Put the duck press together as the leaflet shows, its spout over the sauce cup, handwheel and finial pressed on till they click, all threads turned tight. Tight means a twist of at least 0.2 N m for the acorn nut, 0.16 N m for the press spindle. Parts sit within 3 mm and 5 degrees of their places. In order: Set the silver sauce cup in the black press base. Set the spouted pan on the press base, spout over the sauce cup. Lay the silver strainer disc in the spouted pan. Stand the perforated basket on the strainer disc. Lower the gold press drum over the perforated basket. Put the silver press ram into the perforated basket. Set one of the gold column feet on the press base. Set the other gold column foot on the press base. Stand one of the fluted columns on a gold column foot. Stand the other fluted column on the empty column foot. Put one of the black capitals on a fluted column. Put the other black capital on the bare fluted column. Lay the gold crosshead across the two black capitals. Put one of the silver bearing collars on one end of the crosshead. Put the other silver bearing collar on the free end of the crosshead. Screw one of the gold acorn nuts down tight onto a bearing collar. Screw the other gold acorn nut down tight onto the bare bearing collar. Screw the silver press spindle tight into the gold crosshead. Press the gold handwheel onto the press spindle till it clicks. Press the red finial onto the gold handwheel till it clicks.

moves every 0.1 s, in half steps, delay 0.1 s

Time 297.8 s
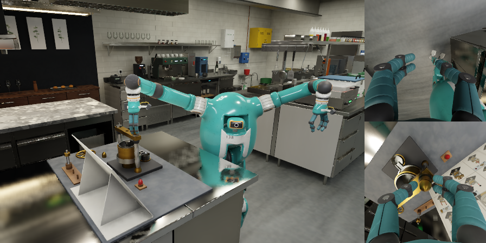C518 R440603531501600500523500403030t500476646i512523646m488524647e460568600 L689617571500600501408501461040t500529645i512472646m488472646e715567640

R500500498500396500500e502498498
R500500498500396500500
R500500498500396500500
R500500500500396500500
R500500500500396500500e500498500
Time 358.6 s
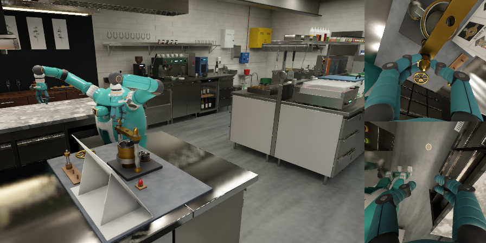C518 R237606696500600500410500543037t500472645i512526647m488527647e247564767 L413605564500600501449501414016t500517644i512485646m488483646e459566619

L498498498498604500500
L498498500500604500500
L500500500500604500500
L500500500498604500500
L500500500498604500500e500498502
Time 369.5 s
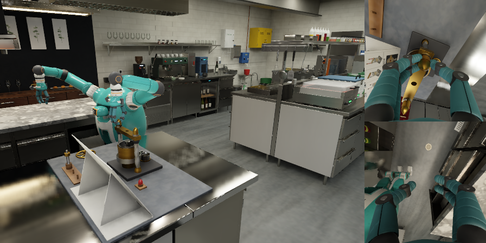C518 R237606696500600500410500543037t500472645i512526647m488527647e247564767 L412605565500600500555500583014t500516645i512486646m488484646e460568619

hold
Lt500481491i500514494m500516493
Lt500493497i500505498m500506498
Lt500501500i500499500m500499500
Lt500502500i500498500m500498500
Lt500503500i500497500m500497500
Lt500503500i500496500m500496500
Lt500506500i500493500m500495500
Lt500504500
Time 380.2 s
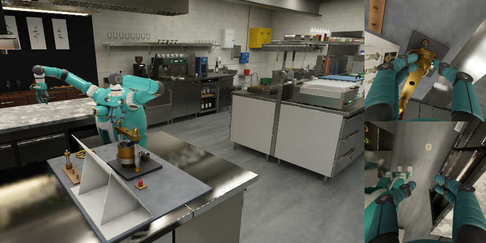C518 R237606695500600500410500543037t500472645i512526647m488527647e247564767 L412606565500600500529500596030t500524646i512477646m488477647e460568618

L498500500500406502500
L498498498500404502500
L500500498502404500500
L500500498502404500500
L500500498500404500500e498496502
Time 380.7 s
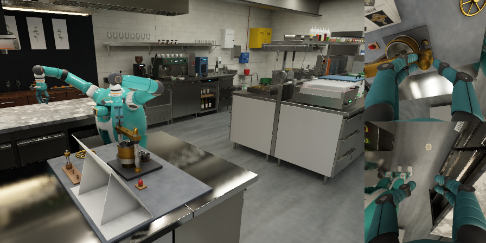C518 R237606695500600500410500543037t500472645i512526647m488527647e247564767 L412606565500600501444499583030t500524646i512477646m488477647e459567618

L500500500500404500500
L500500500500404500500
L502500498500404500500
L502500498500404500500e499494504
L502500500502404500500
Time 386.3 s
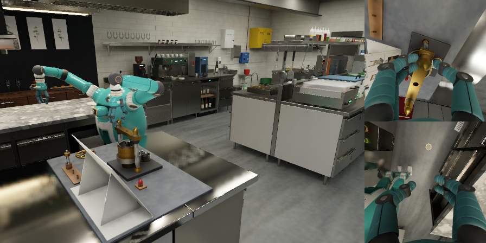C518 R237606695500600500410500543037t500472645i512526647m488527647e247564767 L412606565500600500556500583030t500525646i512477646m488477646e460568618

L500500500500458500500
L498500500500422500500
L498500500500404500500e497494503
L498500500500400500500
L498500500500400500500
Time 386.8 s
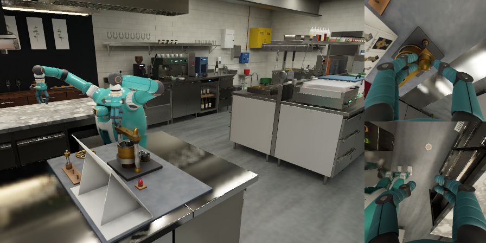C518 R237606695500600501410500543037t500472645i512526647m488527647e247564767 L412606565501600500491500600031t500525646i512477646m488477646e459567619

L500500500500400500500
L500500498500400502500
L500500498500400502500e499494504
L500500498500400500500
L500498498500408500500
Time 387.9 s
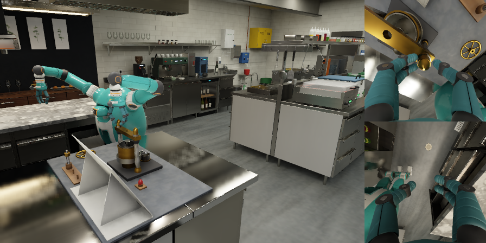C518 R237606696500600500410500543037t500472645i512526647m488527647e247564767 L412606565500600501404500528030t500524646i512477646m488477646e459566619

Lt500495500i500504500
Lt500495500i500504500m500505500
Lt500495500i500504500m500505500
Lt500499500i500504500m500500499
Lt500498499i500500501m500501499
Lt500489496i500507498m500509497
Lt500480491i500513495m500516495
Li500514494
Lt500481491m500516494
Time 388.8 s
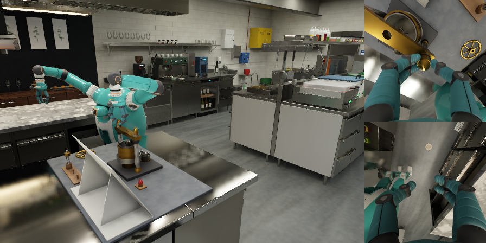C518 R237606695500600500410500543037t500472645i512526647m488527647e247564767 L412606565500600501404500528016t500516645i512484646m488483646e459566619

Lt500479490i500515494m500518493
Lt500476488i500516493m500520492
Lt500475487i500517492m500521491
Li500517493
L500500500500506500500
L500500500500542500500
L500500500500578500500
L500500500500596500500t500478490i500514494m500518493
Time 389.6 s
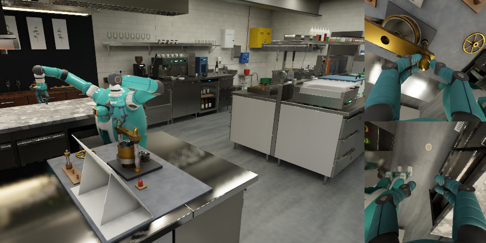C518 R237606696500600500410500543037t500472645i512526647m488527647e247564767 L412606565501600501417500555014t500516645i512485646m488484646e459567618

L500498500500594500500t500476488i500517493m500519492
L500498498500560500500
L497500497500524500500
L497500497m500517493
hold
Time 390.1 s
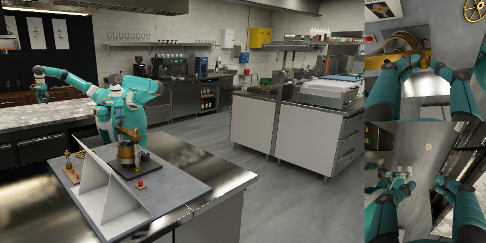C518 R237606696500600500410500543037t500472645i512526647m488527647e247564767 L412606565501600501448500586015t500516645i512484646m488485646e459568618

L497500497498506500500
L497500497498522500500e499494504
L497498497500536500500
L497498497500528500500
hold
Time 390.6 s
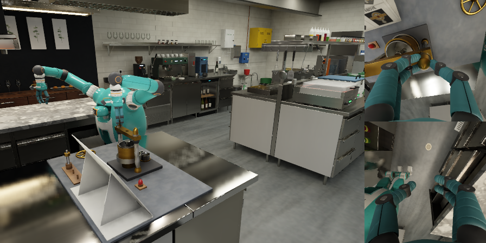C518 R237606696500600500410500543037t500472645i512526647m488527647e247565767 L412606565501600501463500593015t500516645i512483646m488485646e459567619

hold
Li500519492
L497500497500506500500
L497500497500522500500
L497500497500536500500
L495500497500528502500
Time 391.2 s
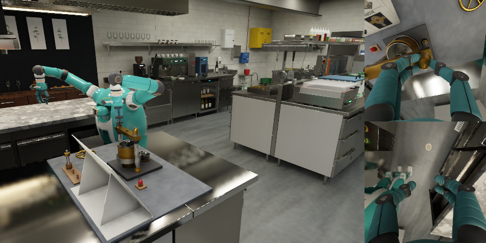C518 R237606696500600500410500543037t500472645i512526647m488527647e247564767 L412606565501600501472500596015t500516645i512483646m488485646e459567619

hold
L495500497498506500500
hold
hold
L495498497500522502500
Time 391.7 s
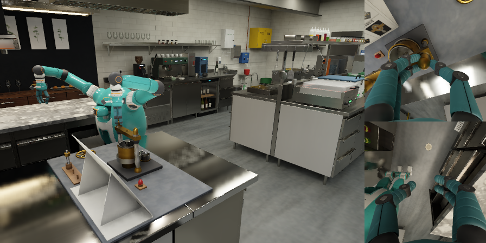C518 R237606696500600500410500543037t500472645i512526647m488527647e247564767 L413606566501600500479500598015t500516645i512483646m488485646e460567619

L495498497500538502500
L495500497500530500500i500521491m500516493
Li500522490m500513494
L489498498
hold
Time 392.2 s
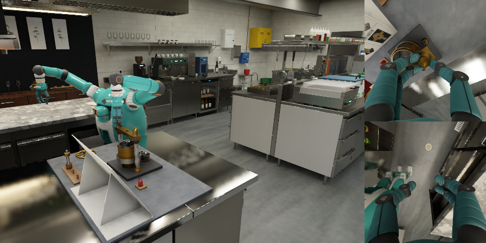C518 R237606696500600500410500543037t500472645i512526647m488527647e247564767 L413606565501600501496499600014t500516645i512482646m488489645e460568619

Lt500481492i500517494m500508497
Lt500494498i500506499m500503499
L489500498t500501500i500499500m500499500
Lt500502500i500498500m500498500
Lt500503500i500497500m500497500
Lt500503500i500496500m500495500
Lt500510500i500491500m500484501
Lt500511500i500494500m500484500
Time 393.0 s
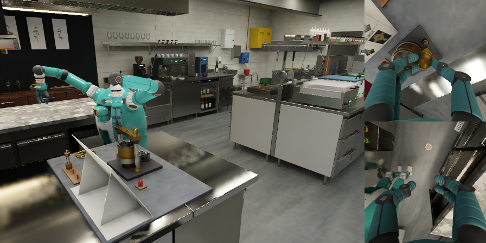C518 R237606695500600500410500543037t500472645i512526647m488527647e247565767 L412606565501600501497499600026t500522645i512477646m488481646e459567618

hold
Lt500503500m500496500
Li500499500
Lm500502500
Lt500499500
hold
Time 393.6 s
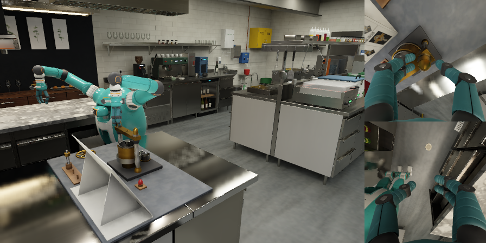C518 R237606695500600500410500543037t500472645i512526647m488527647e247564767 L412606565501600501497499600041t500530645i512472646m488471646e459567618

L502496500
L502480500
L500460500
L496450501500490500500
L494450499500476500500
L487462497500458500500
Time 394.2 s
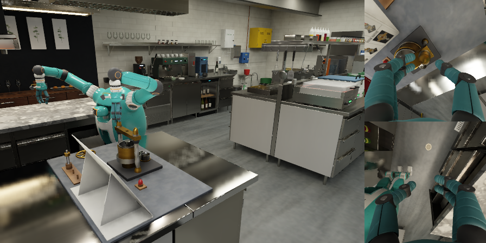C518 R237606696500600500410500543037t500472645i512526647m488527647e247564767 L412597565501600501492499600041t500529645i512472646m488471646e456565618

L483476496500444498500e476480495
L476488493500440498500e474478495
L472494492500440498500
L470500492502440500500
L470502492502440500500
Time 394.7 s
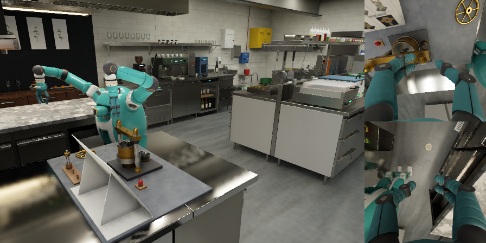C518 R237606696500600500410500543037t500472645i512526647m488527647e247564767 L406593563502600501444500583041t500529645i512472646m488471646e449560616

L467504491500440500500
L467506491500438498500
L465506489502438500500
L465508489502440500500
L465512489502440500500
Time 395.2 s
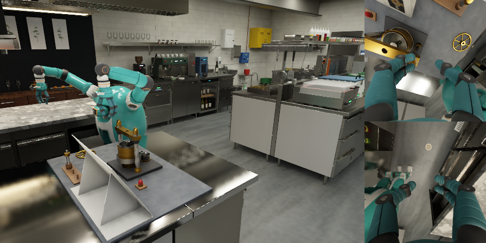C518 R237606696500600500410500543037t500472645i512526647m488527647e247564767 L397594561501600503408500538041t500529645i512472646m488471646e441558612

L465512489500440500500e472490494
L465514489500440500500e470490492
L463514490500440500500e472494494
L463518490502440502500
L462518488502440502500
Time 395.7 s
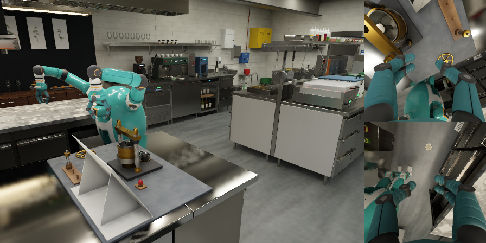C518 R237606696500600500410500543037t500472645i512526647m488527647e247564767 L387598558500600505401501483041t500529645i512472646m488471646e433557610

L462518488500440502500
L462518488500440500500
L465520489500440500500
L463522490500440502500
L463522490500440502500e472496496
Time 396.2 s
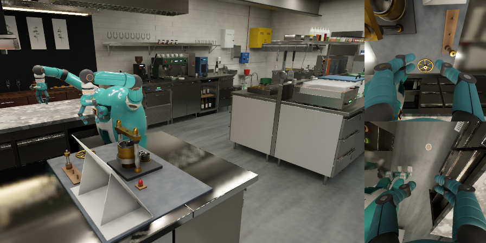C518 R237606696500600500410500543037t500472645i512526647m488527647e247564767 L377603555497600504426501433041t500529645i512472646m488471646e426558608

L464522487500440502500
L462522488500442502500
L462524488500442502500
L463524490500440502500
L465526489500440502500
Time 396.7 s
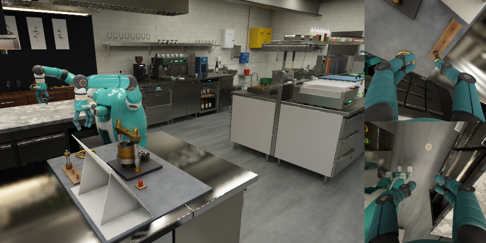C518 R237606695500600500410500543037t500472645i512526647m488527647e247564767 L367609552494600502473500404041t500529645i512472646m488471646e418558606

L465528489500440502500
L465528489500440502500
L465528489498440502500
L467528489498440502500
L467528489498440502500e467502499
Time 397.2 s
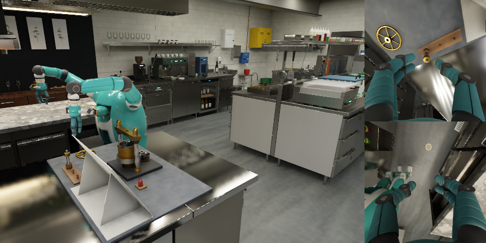C518 R237606695500600500410500543037t500472645i512526647m488527647e247564767 L357617548492600498529500404041t500529645i512472646m488471646e411560605

L467530489498440502500e466500502
L469528491498440502500
L472532492500440502500
L474528492498442502500e476516493
L478528493498444500500e478518493
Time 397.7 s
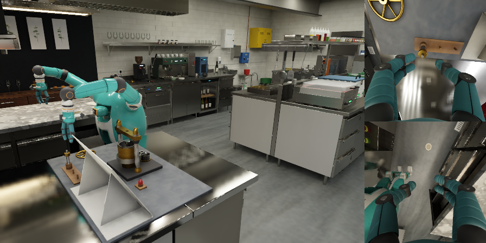C518 R237606695500600500410500543037t500472645i512526647m488527647e247564767 L349625546494600493576500435041t500529645i512472646m488471646e402562605

L485524495498450500500e481512496
L489520496500460500500e484506502
L496510499500478502500
hold
hold
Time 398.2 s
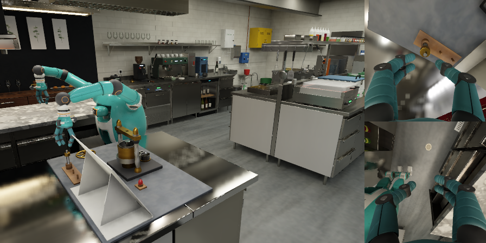C518 R237606695500600500410500543037t500472645i512526647m488527647e247565767 L346630545496599491593500464041t500529645i512472646m488471646e399564604

hold
hold
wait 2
L500502498
hold
hold
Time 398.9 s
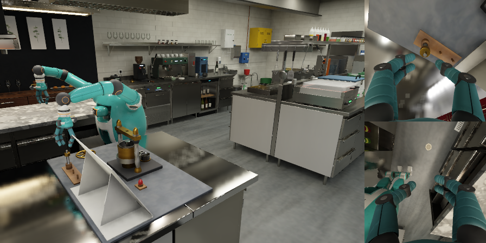C518 R237606696500600500410500543037t500472645i512526647m488527647e247564767 L346630544496599491593500464041t500529645i512472646m488471646e399564604

hold
L500508500500496500500
L500516500500494500500
L500514500
L500504500500498500500
hold
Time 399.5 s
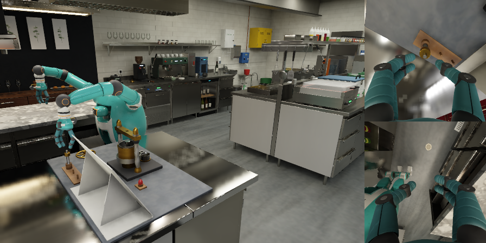C518 R237606695500600500410500543037t500472645i512526647m488527647e247564767 L346633544496599491594500467041t500529645i512472646m488471646e399565604

hold
hold
L500510500
L500520500
L500528498500500498500
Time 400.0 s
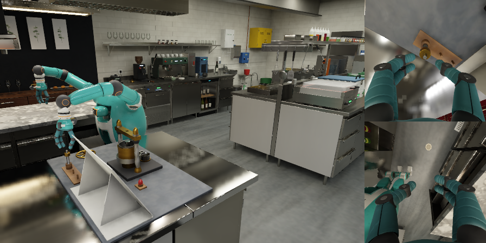C518 R237606696500600500410500543037t500472645i512526647m488527647e247564767 L346635545496600491594500467041t500529645i512472646m488471646e399565603

L500532498
L500536500
L500534500e508520490
L500524500e508518492
L502518500
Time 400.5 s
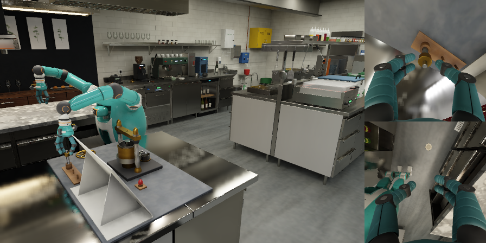C518 R237606695500600500410500543037t500472645i512526647m488527647e247565767 L346643544497600491594499467041t500529645i512472646m488471646e400570601

L500506500
hold
hold
hold
Lt500495500i500505500m500504500
hold
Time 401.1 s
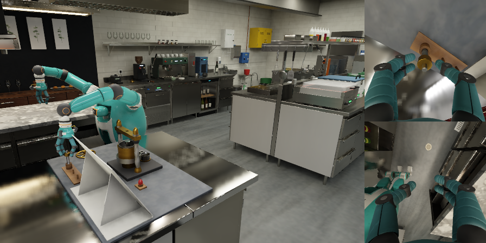C518 R237606695500600500410500543037t500472645i512526647m488527647e247564767 L346644544497599490594499467039t500529645i512473646m488472646e400570601

Lt500495500m500504500
Lt500495500i500504500m500504500
Lt500495500i500504500m500504500
Lt500495500i500504500m500504500
Lt500495500i500504500m500504500
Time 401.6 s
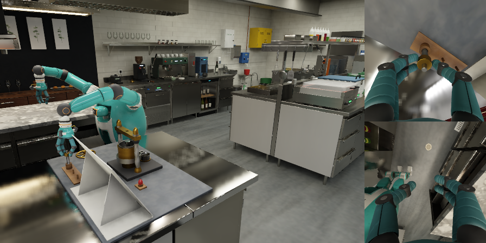C518 R237606695500600500410500543037t500472645i512526647m488527647e247564767 L346644544497599490594499467026t500521646i512479647m488478646e400570601

Lt500501500i500499500m500504501
Lt500501500m500504501
Lt500499499i500501499m500499500
Lt500487496i500509498m500505498
Lt500479492i500515495m500511495
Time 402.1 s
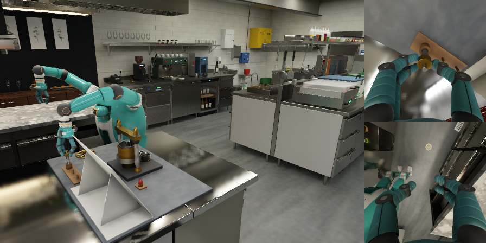C518 R237606695500600500410500543037t500472645i512526647m488527647e247564767 L346644544497599490594499467023t500520645i512479646m488480647e400570601

Lt500483494i500513496
Lt500482493i500516495m500514495
hold
Lt500482492i500517494m500514495
Lt500481492
L500492500t500481491m500515494
L500480500t500480491i500518494
L500462500m500516494
